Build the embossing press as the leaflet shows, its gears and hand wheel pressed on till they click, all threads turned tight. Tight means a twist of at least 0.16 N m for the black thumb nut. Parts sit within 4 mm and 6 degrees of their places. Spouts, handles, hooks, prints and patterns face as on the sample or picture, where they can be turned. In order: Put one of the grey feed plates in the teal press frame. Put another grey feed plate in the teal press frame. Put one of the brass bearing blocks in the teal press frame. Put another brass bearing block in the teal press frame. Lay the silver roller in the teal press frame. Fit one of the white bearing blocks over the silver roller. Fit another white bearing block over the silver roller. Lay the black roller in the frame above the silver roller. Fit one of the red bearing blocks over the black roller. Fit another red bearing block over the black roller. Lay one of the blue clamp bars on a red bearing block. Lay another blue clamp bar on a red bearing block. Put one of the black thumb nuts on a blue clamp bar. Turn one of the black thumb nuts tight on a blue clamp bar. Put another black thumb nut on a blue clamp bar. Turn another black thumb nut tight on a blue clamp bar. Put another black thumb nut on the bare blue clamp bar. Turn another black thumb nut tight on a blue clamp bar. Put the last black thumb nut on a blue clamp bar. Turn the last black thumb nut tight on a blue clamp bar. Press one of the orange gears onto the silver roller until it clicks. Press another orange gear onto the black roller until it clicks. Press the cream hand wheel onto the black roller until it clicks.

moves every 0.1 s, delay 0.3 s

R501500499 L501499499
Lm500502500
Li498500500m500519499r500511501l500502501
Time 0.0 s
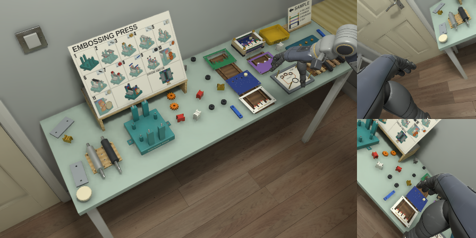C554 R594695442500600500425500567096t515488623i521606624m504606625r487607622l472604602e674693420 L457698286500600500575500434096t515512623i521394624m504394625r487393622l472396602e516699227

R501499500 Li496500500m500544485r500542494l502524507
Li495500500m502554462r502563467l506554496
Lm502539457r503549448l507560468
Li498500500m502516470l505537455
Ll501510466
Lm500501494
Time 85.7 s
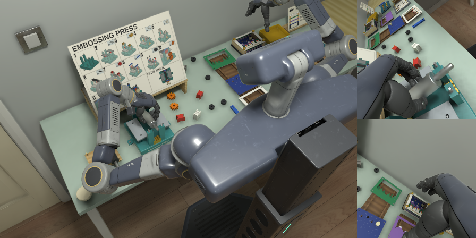C554 R580695518500600500449500586096t515488623i521606624m504606625r487607622l472604602e649693472 L472748436505599490413500450025t515474624i524434625m507434626r490457556l478458551e442720358

L500510499
L501507499
L501504499
L501502499
hold
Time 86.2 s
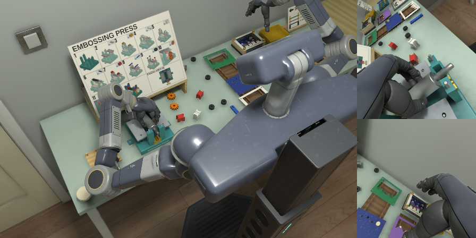C554 R580695518500600500449500586096t515488623i521606624m504606625r487607622l472604602e649693472 L471755436505599490413500450025t516474624i524434625m507434625r490457556l478458551e443723357

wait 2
Rm500499500
Ri498500500m500485500r500492501l500499501
Ri496500500m500453485r500462496l502480507
Ri495500500m501446465r502438471l505448498
Rm502460454r502448450l507439471
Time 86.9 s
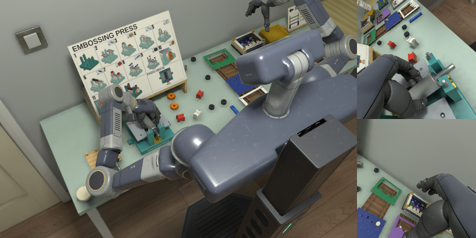C554 R580695518500600500449500586096t515488623i521606624m504606625r487607622l472604602e649693472 L471757436505599491413500450025t516474624i524434625m507434625r490457556l478458551e444724357

Ri498500500m502484466r503476452l505461452
Rl502488465
Rm501499495l500500484
Rl500501495
R498501496500499500500t500508501i500492501m500500499
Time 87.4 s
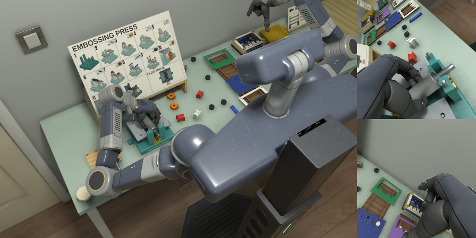C554 R580695518500600500449500586071t515488623i516604624m506545580r490540575l479538577e649693472 L471757436505599491413500450025t516474624i524434625m507434625r490457556l478458551e444724357

R495503492501497499500t500512501i500489501
R488506485502494497500t500514501i500487501
R480511475504491495500t500513500i500486500
R472516466505487493500t500513500i500487500
R466520458506484492500t500513500i500488500e489501509
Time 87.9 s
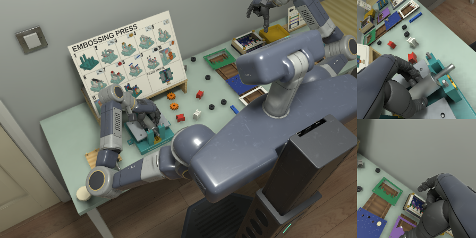C554 R579696516501600500447500585060t515495624i515597625m506544574r490540567l478539560e649693472 L471757436505599491413500450025t516474624i524434625m507434625r490457556l478458551e444724357

R462522454508482492500t500512500i500488500e485498511 Le500501501
R461522452508481493500t500510500i500488500e479496514 Le498497500
R461523452508481494500t500509500i500488500e472495517 Le498496499
R462523452509481494500t500509500i500496500e466492519
R463523452510481494500t500504500i500495500e459490520
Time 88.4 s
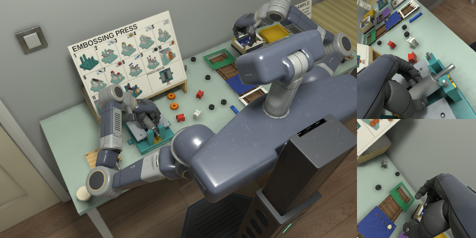C554 R563705498512598513427500568030t515515624i515577625m506544574r490540567l478539560e644694476 L471757436505599491413500450025t516474624i524434625m507434625r490457556l478458551e444724357

R463523452510481495500t500504500e449487518
R463523452510482497500t500503499i500496499r500500499e442487515
R463524452510482497500t501514496i502487496m500500498r500500498l501500498
R464524452511481498500t500504499i500497499m499500500r500500499l501500499 Lt501475492m499514493
R464523452511481499500t501508498i501493498m500500498r500501498l500500498
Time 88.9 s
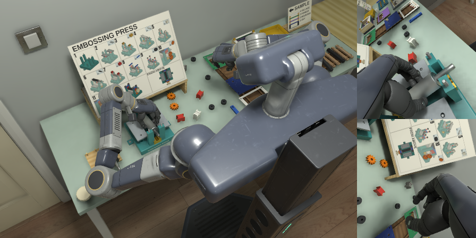C554 R542718473515592536407501538014t515526625i516566625m506544574r490540567l478539560e622688486 L471757436505599491413500450025t516474624i524434625m507434625r490457556l478458551e443723356

R464523452511481499500t499493502i498507502m500500501r500500501l500500501e426496489
R465524452511481500500t499494502l500500501e429499481
R465524452511481501500e435504476
R465524452510481502500e441507469
R466524453510481503500e449510467 L501498500
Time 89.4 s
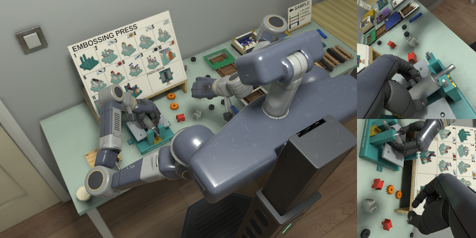C554 R520731448502581558400501503001t516535623i516558623m506544573r490540565l479539559e582684486 L471757436505599490413500450025t516475624i524434625m507434625r490457556l478458551e443724356

R466524454511480504500e456511466
R467522458510481504500e465511468
R469520466508484504500e475507475
R474516478506488503500
R480510490504491503500
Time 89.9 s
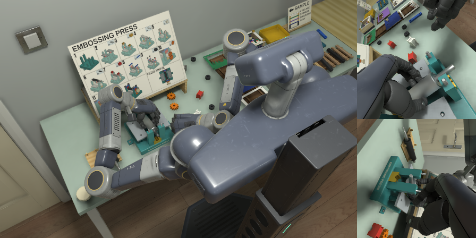C554 R499744423476567570405500468010t515528624i515564625m506544574r490540566l479539560e550687469 L471757436505599490413500450025t515475624i524434625m507434625r490457556l478458551e443723356

R487505499502495502500
R493502504
R497500504499499500500
hold
hold
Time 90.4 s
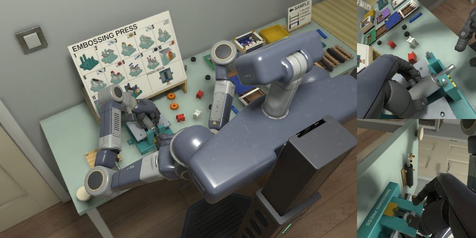C554 R485752412459557571414500449010t515528624i515564625m506544574r490540566l479539560e542690460 L471757436505599491413500450025t515475624i524434625m507434625r490457556l478458551e443724357

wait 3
R502499500
hold
R502498499
R502499499
hold
hold
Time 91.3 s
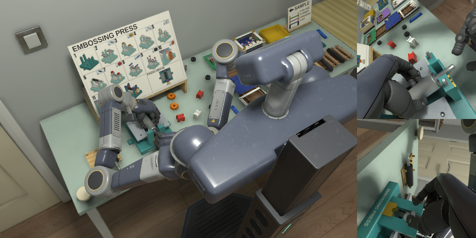C554 R484752413458558570414500448010t515528624i515564625m506544574r490540566l479539560e543690462 L471757436505599491413500450025t515475624i524434625m507434625r490457556l478458551e443724357

R500500502
R498500505
R496501508501500501500
R494501510
R496501508e503495503
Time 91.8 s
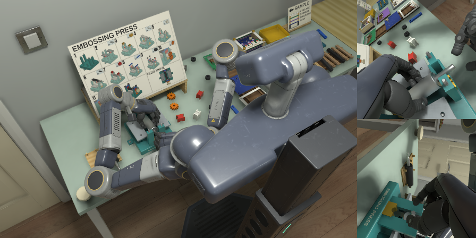C554 R484752414458558570414500448010t515528624i515564625m506544574r490540566l479539560e543690462 L471757436505599491413500450025t515475624i524434625m507434625r490457556l478458551e443724357

R498501506e502495502
Re502500502
hold
R501499500
hold
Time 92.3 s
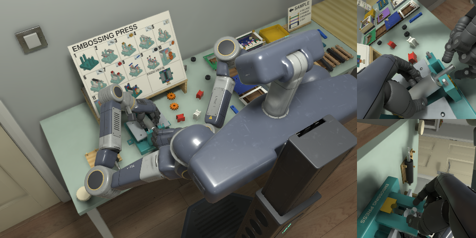C554 R481753418458557570414500448010t515528624i515564625m506544574r490540566l479539560e545689464 L471757436505599491413500450025t515475624i524434625m507434625r490457556l478458551e443723356

Rt500505500i500497501
Rt500506500
Rt500506500i500495500
R501499499t500505500i501493500
Rt500505500i501493500
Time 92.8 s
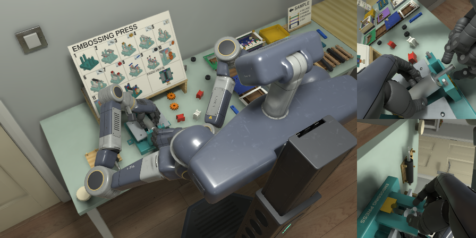C554 R481753418458557570414500448007t515531625i515563626m506544574r490540566l479539560e545689464 L471757436505599491413500450025t515475624i524434625m507434625r490457556l478458551e443724357

Rt500505500i501493500
Rt501504499i501495498
Rt501509497i502490496m500500498r500501498l500500498
Rt501514494i502486494m500500497r500500497
Rm500500497l501500497
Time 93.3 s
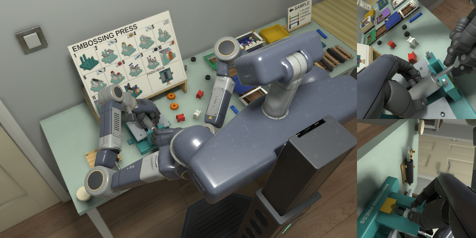C554 R481753418457557570414500448000t515536625i516557627m506544574r490540566l479539560e545689464 L471757436505599491413500450025t515475624i524434625m507434625r490457556l478458551e443724357

Rt501512496i502488496m500500497r500500497
Rt501508498i501492498m500500497r500500497l501501497
Rt501507498i501493498m500500497r500500497
Rm500500497l500500498
Rm500500497r499501498l500501498
L501500499t501481494i498509497m499510496
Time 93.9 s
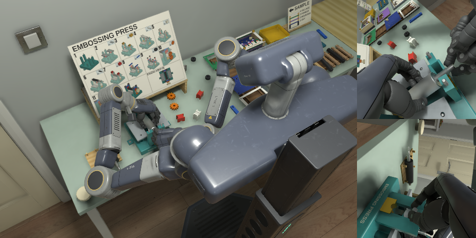C554 R481753418458557570414500448000t515537624i516556626m506544569r491540562l479539556e545689464 L471757436505599491413500450025t515475624i524434625m507434625r490457556l478458551e443724357

Lt500493499i499503499m500504499
Lt500501500i500499500m500499500
Lt500502500i501498500m500498500
Lt500503500i501497500m500497500
Lt500504500i500496500m500496500
L502499500t500503500m500496500r500501502l501502502
Lt500501500r500502506l500501503
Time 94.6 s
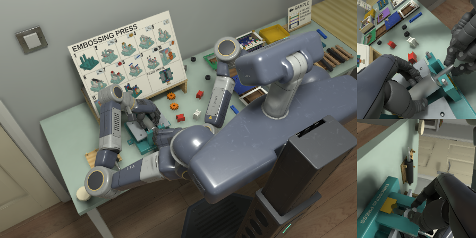C554 R481753418458557570414500448000t515536624i516556626m506544566r490541559l479541553e545689464 L471757436505599491413500450029t515477624i524432625m507432625r490457556l478458551e443724356

Li500499500m499498500r500501504l501502505
Ll500501503
Lr500500502l501502503
L501498500l501501503
L501497500r500500502
